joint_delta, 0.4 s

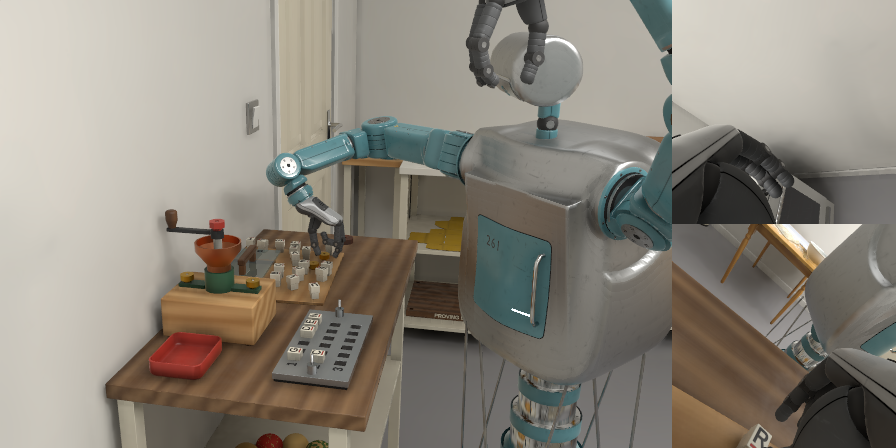R joints 112 91 -114 99 118 -100 -125, 288 -466 919, 0 0 -100, -68 74 0, 16, tips 15 25 124, 15 69 125, 7 43 74. L joints 147 41 -74 69 -90 115 -150, 451 300 1406, 0 0 -100, -100 0 0, 45, tips 15 -17 124, 21 -77 125, 4 -77 125. Torso joints 278. Base. Camera 985 899 1471, -45 -84 -30, -89 47 1

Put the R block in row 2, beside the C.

R470488482489495543477495t501504500i500496500m500501500 L500500500500500500500501t500500500i500500500m500500500 B500500500
